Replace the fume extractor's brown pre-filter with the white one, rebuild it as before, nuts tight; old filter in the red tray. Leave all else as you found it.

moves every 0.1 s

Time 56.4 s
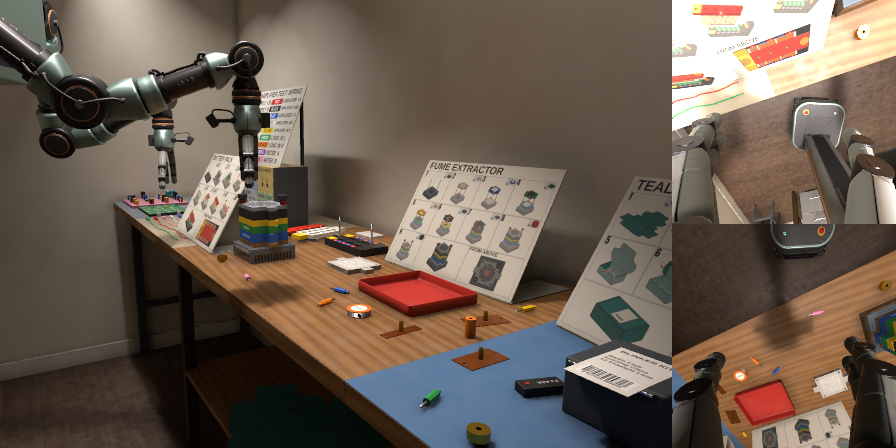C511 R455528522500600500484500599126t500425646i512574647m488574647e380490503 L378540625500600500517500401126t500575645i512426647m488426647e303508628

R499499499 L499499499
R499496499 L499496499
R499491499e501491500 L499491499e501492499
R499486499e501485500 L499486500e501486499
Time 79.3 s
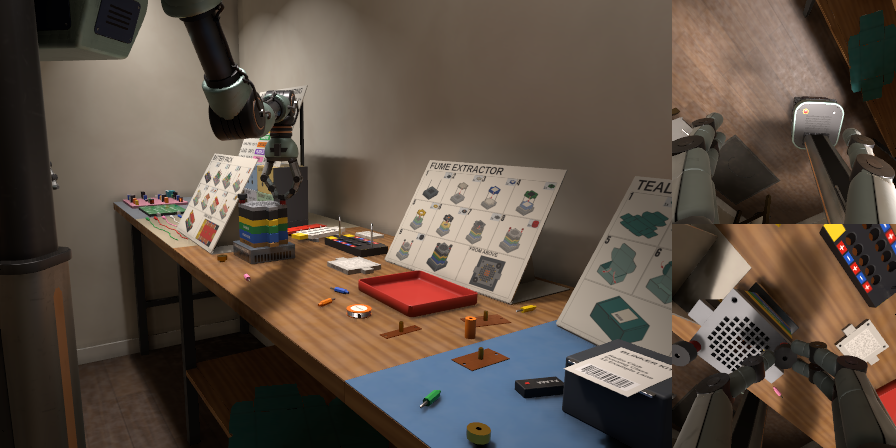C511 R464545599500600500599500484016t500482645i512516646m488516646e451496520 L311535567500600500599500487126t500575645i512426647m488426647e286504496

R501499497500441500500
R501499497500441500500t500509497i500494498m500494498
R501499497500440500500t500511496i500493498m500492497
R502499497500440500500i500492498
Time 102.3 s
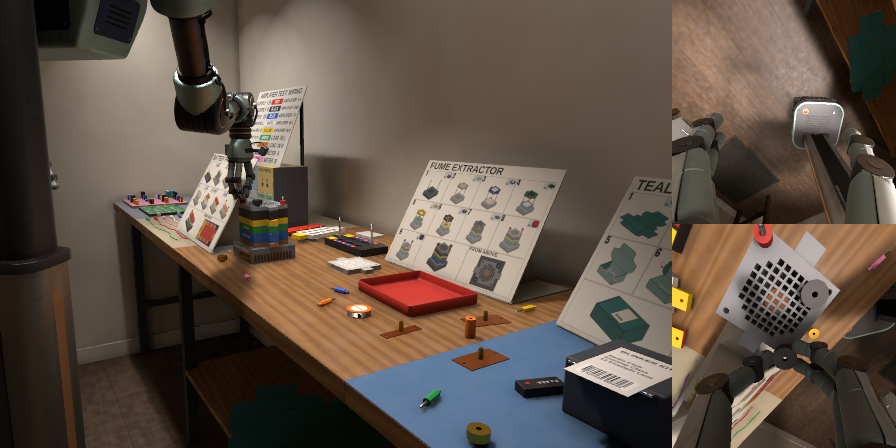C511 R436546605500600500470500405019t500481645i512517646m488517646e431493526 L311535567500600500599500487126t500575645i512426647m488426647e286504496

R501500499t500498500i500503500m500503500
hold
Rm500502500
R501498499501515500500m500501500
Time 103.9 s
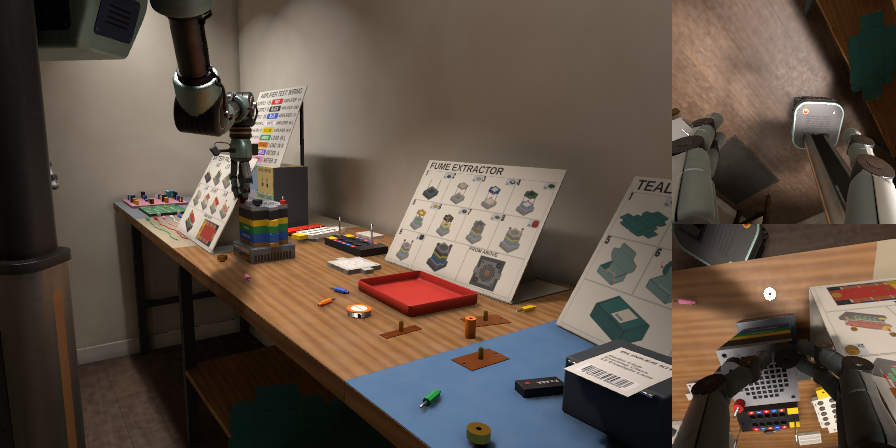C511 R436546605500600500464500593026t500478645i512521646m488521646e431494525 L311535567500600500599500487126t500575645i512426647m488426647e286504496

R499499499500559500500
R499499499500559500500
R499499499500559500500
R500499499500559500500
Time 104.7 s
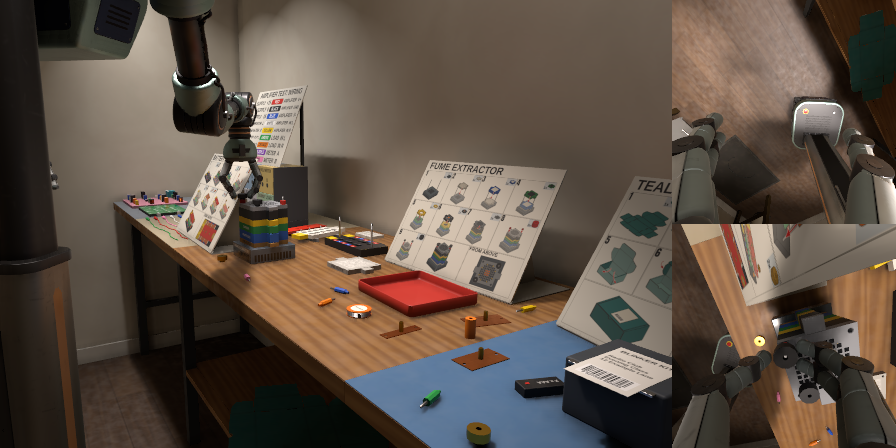C511 R436546605500600500595500533026t500478645i512521646m488521646e431494525 L311535567500600500599500487126t500575645i512426647m488426647e286504496

R500499500500559500500
R500499500500560500500
R501499500500560500500
R501499500500559500500
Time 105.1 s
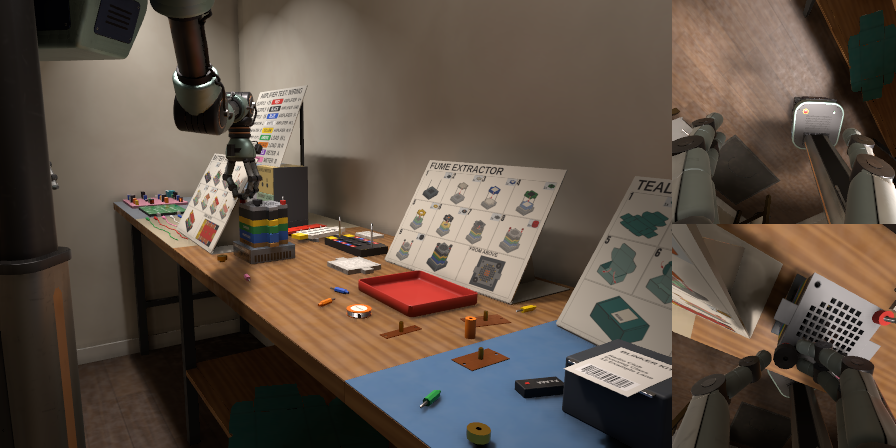C511 R436546605500600500581500441026t500478645i512521646m488521646e431493526 L311535567500600500599500487126t500575645i512426647m488426647e286504496

R501499499500559500500t500504500i500496500m500495500
R501499499501559500500
R501499499501542500500t500504500i500496500
R501499499500499500500t500504500i500496500m500495500
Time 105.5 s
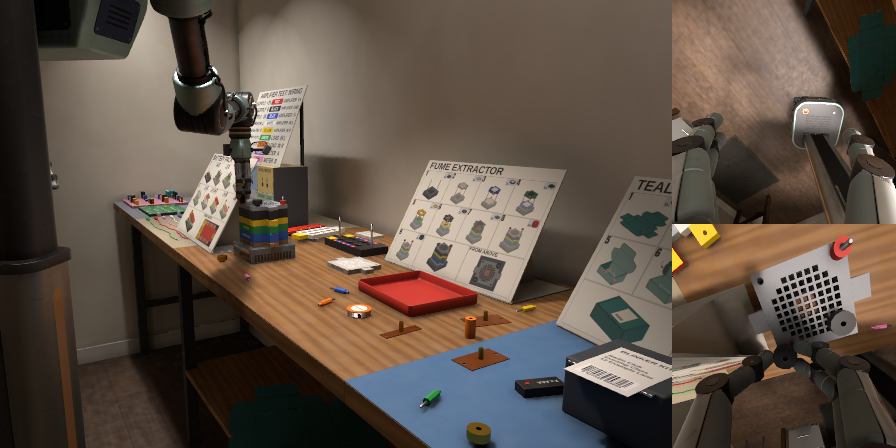C511 R436546605500600500528500404020t500481645i512518646m488517647e431493526 L311535567500600500599500487126t500575645i512426647m488426647e286504496

R500499499500460500500t500502499i500499499m500498499
R500499498500443500500t500507497i500495498m500495498
R500499498500441500500t500508497i500494498m500494498
R500499498500440500500t500509497m500494498
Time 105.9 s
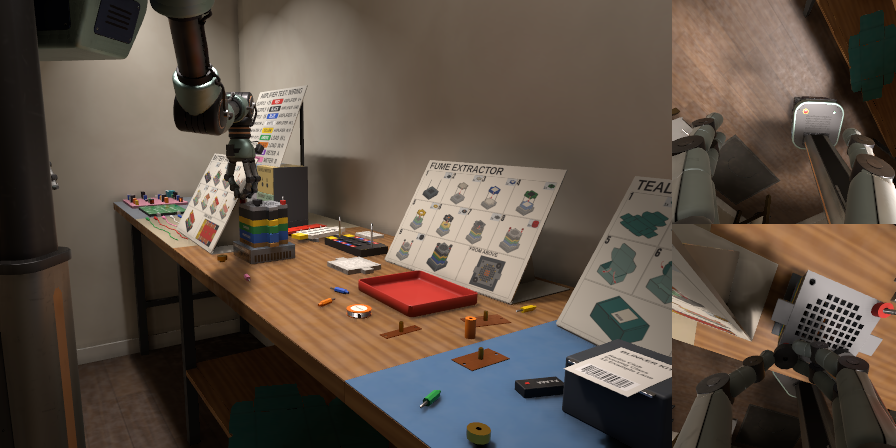C511 R436546605500600500588500452017t500482645i512517646m488516646e431493526 L311535567500600500599500487126t500575645i512426647m488426647e286504496

R500499498500440500500
R500499497500441500500m500494498
R501499497500441500500
R501499498500441500500i500494498
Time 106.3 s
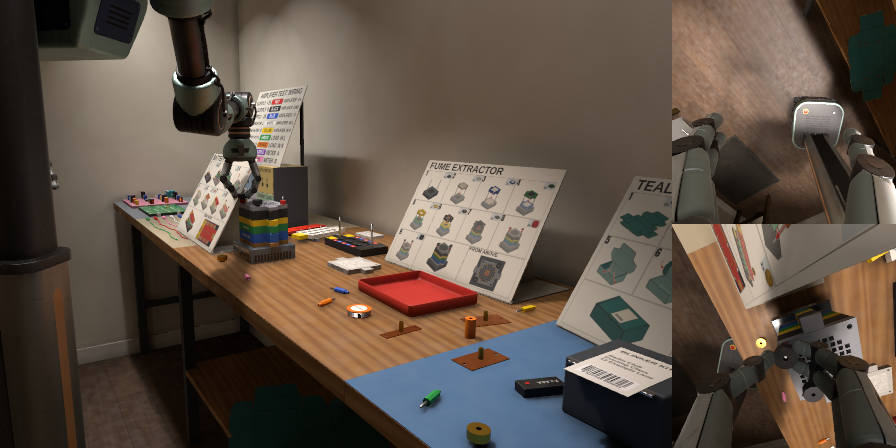C511 R435546605500600500597500526017t500483645i512517646m488516646e431493525 L311535567500600500599500487126t500575645i512426647m488426647e286504496

R501499498500441500500m500493498
R501498498500440500500m500494498
R502499498500441500500
R502499498500440500500t500507498
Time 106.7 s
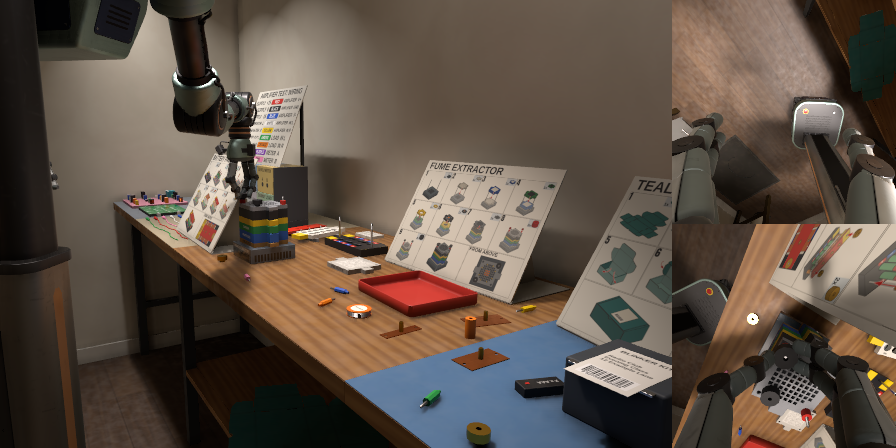C511 R436546605500600500535500594017t500483645i512517646m488516646e431494525 L311535567500600500599500487126t500575645i512426647m488426647e286504496

R502498498500441500500m500493498
R502498498500440500500
R502499499500439500500
R502499499500441500500t500507497
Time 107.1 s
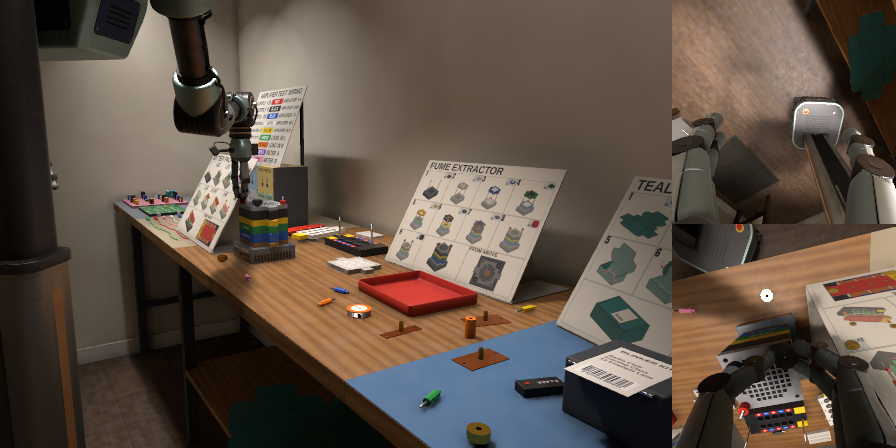C511 R436546605500600500452500588017t500483645i512517646m488516646e431494525 L311535567500600500599500487126t500575645i512426647m488426647e286504496

R501498499500440500500
R501499499500441500500
R501499499500440500500
R501498499500441500500
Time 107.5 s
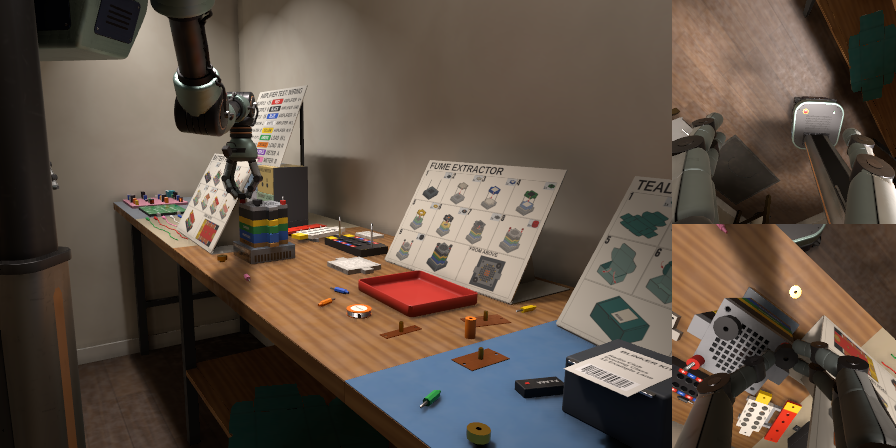C511 R436546605500600500402500521017t500483645i512517646m488516647e431494525 L311535567500600500599500487126t500575645i512426647m488426647e286504496

R501498500500441500500
R501499500500441500500t500509497i500493498m500492497
R500499499500441500500
R500498499500440500500t500505498i500495499m500495498
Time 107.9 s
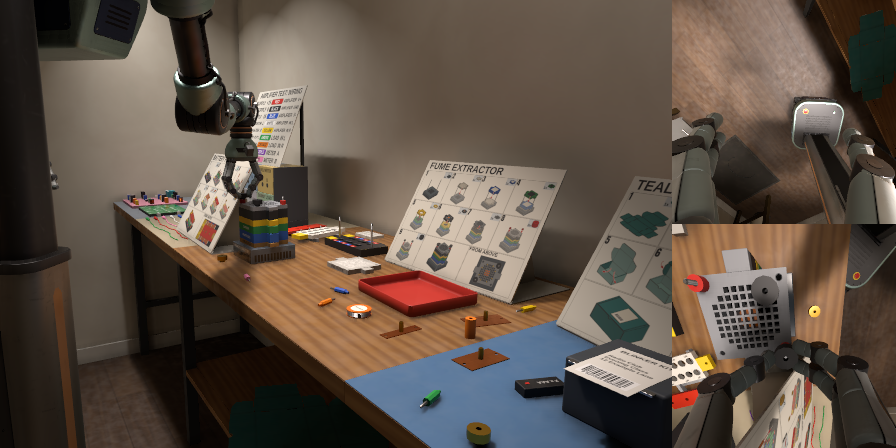C511 R436546605500600500413500450016t500483645i512517646m488516646e432493526 L311535567500600500599500487126t500575645i512426647m488426647e286504496

R500498499500439500500t500502500i500499500m500499500
R500499499501448500500t500499500i500501500m500501500
R501499499501489500500t500498500i500503500m500502500
R501499498500531500500t500497500i500503500m500503500
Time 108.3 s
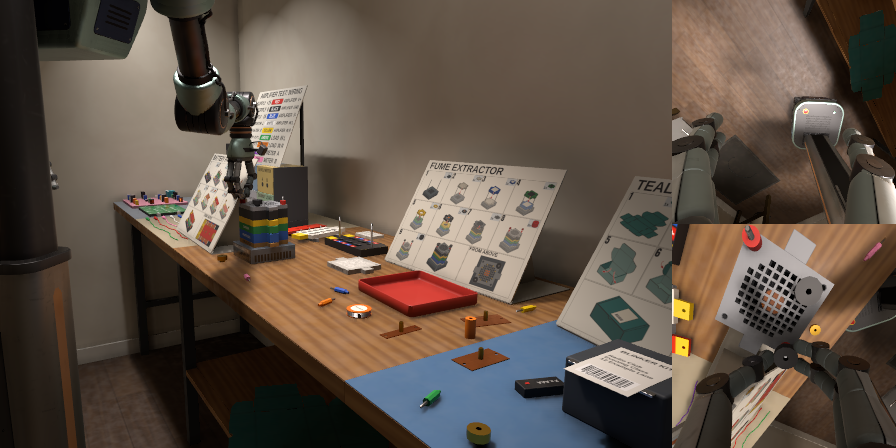C511 R436546605500600500451500413021t500481645i512519646m488518647e431493526 L311535567500600500599500487126t500575645i512426647m488426647e286504496

R502499498500555500500
R501499498500560500500
R501499498500560500500
R500499498500559500500
